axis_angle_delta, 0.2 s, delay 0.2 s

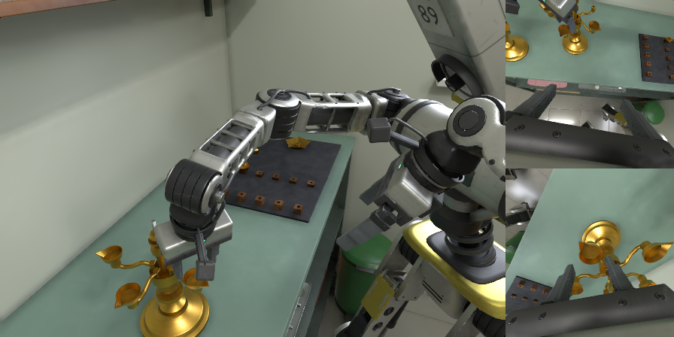R 556 -66 212, 5 -29 -96, 98 18 -1, 52. L 313 47 326, 37 -44 -82, -76 -65 0, 110. Base. Camera 593 381 665, -27 -81 -52, -94 34 -3

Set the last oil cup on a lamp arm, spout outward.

right position: -3.7 -8.0 1.3; rotation: 0.11 0.24 -0.96 1.5
left position: 0.0 0.0 0.0
base: 0.0 0.0 0.0
